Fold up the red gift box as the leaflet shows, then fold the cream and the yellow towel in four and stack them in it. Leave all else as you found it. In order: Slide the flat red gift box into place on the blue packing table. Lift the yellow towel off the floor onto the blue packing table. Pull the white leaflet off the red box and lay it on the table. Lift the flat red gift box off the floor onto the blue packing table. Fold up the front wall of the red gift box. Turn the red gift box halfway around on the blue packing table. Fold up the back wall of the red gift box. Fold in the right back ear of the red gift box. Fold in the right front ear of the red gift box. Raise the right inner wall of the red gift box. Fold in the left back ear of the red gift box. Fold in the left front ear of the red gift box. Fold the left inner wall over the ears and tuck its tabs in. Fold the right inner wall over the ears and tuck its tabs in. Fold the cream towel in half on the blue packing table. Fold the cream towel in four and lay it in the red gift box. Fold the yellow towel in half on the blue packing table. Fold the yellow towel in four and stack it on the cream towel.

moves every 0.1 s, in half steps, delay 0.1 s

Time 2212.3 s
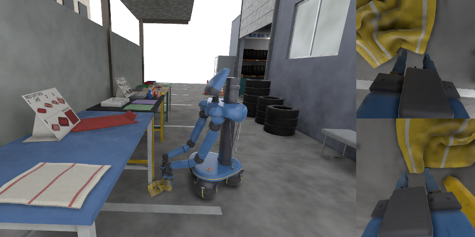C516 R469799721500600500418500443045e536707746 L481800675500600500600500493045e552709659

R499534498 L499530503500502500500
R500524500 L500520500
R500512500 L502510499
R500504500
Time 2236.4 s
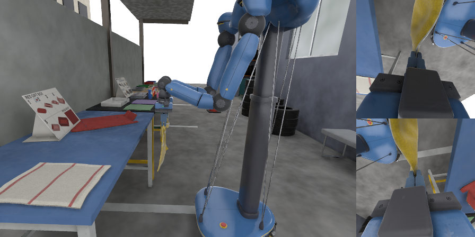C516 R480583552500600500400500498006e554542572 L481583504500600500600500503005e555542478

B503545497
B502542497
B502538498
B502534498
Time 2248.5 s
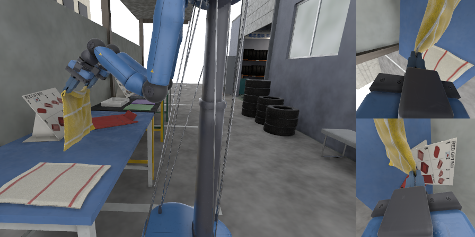C516 R378530506439579497421439500006e480524529 L379530456438579497579562501004e479523431

hold
hold
hold
hold
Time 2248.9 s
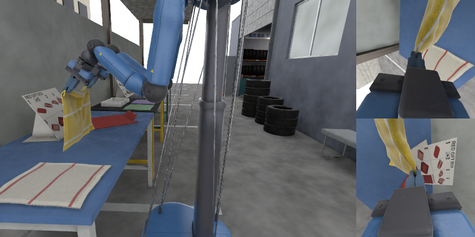C516 R378531506439579497421439500006e480524529 L379530456438579497579562501004e479523431

hold
hold
hold
hold
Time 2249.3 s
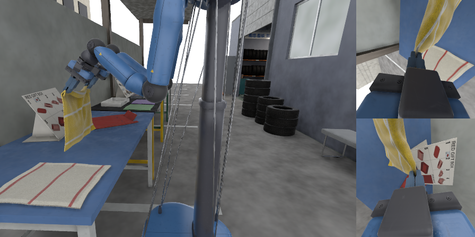C516 R378531506439579497421439500006e480524529 L379530456438579497579562501004e479523431

hold
hold
hold
R493498500 L493500500
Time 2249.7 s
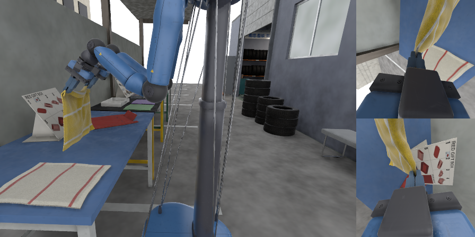C516 R378531506439579497421439500006e480524529 L379530456438579497579562501004e479523431

R484498501 L485498498
R474500500 L476498499
R467500500 L467498500
R458498498 L457500499
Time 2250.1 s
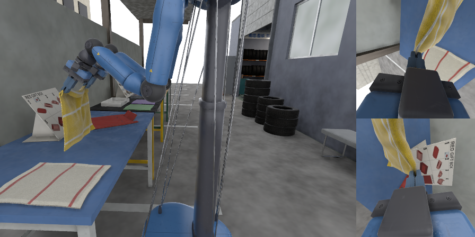C516 R374530506439579497421439500006e476523528 L375530456439579497579562501004e475522433

R451498498 L450498499
R447498498 L448498497
R448498500 L448498497
R450498499 L447498498
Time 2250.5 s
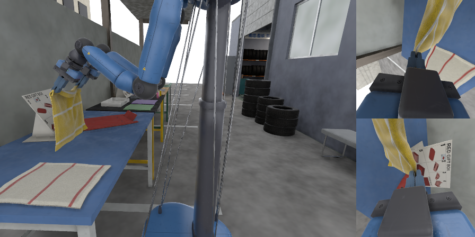C516 R363530506439579497421439500006e466520526 L364530456439579497579561501004e466520435

R450496499 L450496499
R450496499 L450496499
R452500499 L450500499500502500500
R461512499 L458510498
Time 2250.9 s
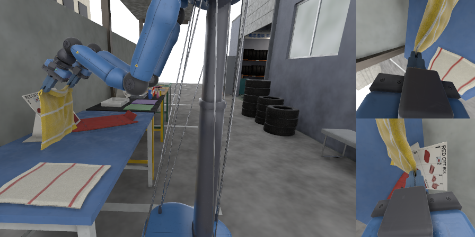C516 R351530506439579497421439500006e457517525 L352530455439579497579561500004e457516436

R477524501500500500500 L473522498
R498534501501500497500 L497534499500500500500
R519542500 L519540500501500497500
R529544501501500497500 L529544501500500496500
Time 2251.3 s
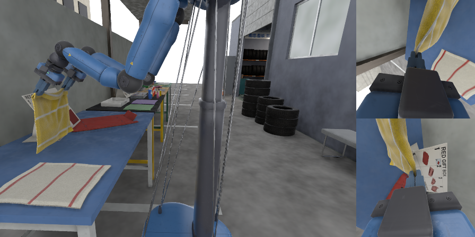C516 R348536506440580497420440500006e457517525 L348536455440580498580560500004e457516436

R532542501500500496500 L530544502
R532540501500500496500 L533542503500500496500
R536540501501500494500 L536540501501500494500
R539538501500500493500 L539538501500500493500
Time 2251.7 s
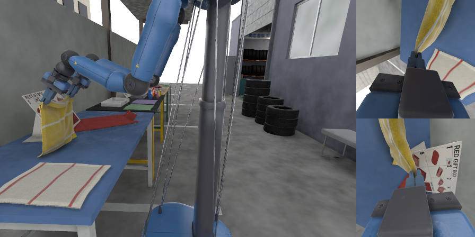C516 R355546506443582498418443500006e464520526 L355546456443582497582557500004e463519435

R540536503500500493500 L540536503500500493500
R540536503500500493500 L542536502500500493500
R540536500500500493500 L542536502500500493500
R540536500500500493500 L539536501500500493500
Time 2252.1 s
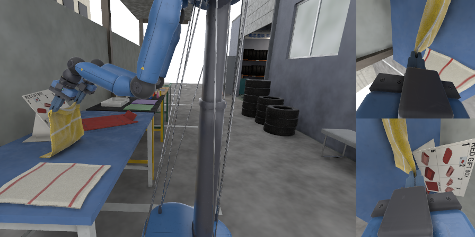C516 R363554507447585498415447500006e471522528 L363554456447585498585553500004e470521433

R539536501500500493500 L539536501502500492500
R539536501500500493500 L540538500502500492500
R540536503500500493500 L539536501500500493500
R540536503500500493500 L542536502499500491500
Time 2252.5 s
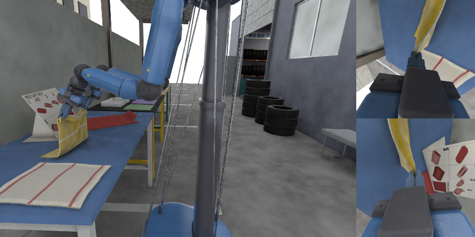C516 R371561507451587498413451500006e476523529 L371561456451587498587549500004e475522432

R542536502500500493500 L542536502499500491500
R542536502500500493500 L540536503500500493500
R539536501500500493500 L539536501500500493500
R539536501502500492500 L540536500502500492500
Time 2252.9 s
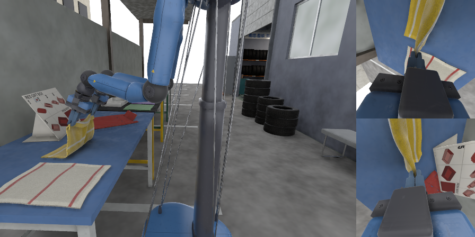C516 R381571507457590498410457500006e484524531 L381571457457590498590543500004e482524430

R539536501502500492500 L542536502502500492500
R540536500500500493500 L540536503500500493500
R542536502500500493500 L540536503500500493500
R540536503499500491500 L539536501500500493500
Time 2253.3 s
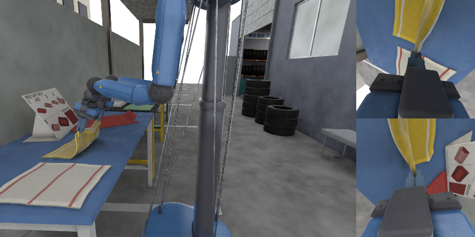C516 R390579507462592499408462499006e489524532 L390579457462592498592538501004e487524428

R540536503499500491500 L540536500500500493500
R540536503500500493500 L542536502500500493500
R540536500500500493500 L542536502501500490500
R540536500500500493500 L542536502501500490500
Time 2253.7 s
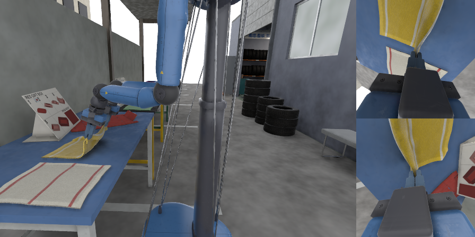C516 R399587508467594499406467500006e494525534 L399587457467594498594533501004e492525426

R540534500500500493500 L539534501500500493500
R542534502500500493500 L539536501500500493500
R540536503500500493500 L540536503502500492500
R540536503500500493500 L542534502502500492500
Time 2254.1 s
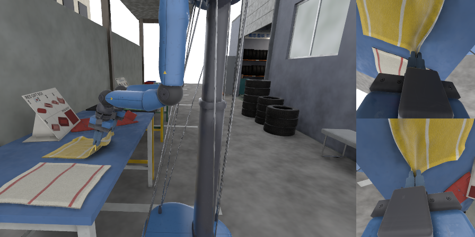C516 R408595508472596499404472500006e499524535 L408595458472596499596528501004e495525425

R540534500500500493500 L540536500500502493500
R540534500500500493500 L539536501500500493500
R540534503502500492500 L542534502500500493500
R534530502500500493500 L537528503500500493500
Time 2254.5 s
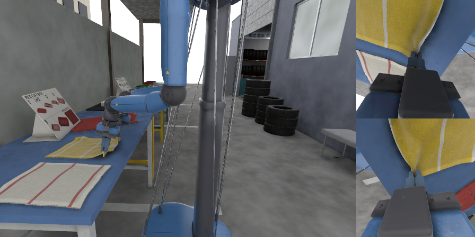C516 R417603509478597499403478500006e502524537 L417603458478597499597522501004e499524423

R531522500500500493500 L532522501500500493500
R524514501500500493500 L524516501500500493500
R518512503 L517510501501500494500
R511508502 L509506499
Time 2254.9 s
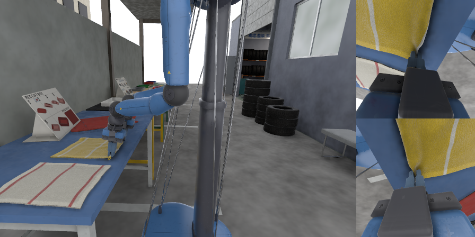C516 R422607509482598499402482500006e503524538 L423607458482598499598518501004e500524422

hold
R503504501
L500500500
R502502499501500497500
R503500501500500496500 L500498500499500498500
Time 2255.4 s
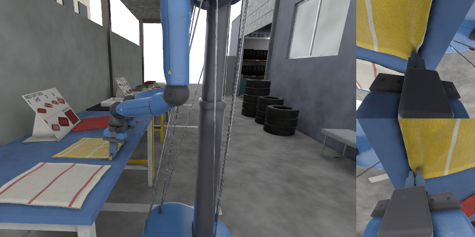C516 R423607509482598499402482500006e504524538 L424608458483598500598517501004e500524422

R501496502500500496500 L501492502500500496500
R500490500500500493500 L501488502500500493500
R502484499499500491500 L500484500500500493500
R500478500501500490500 L500478500501500490500
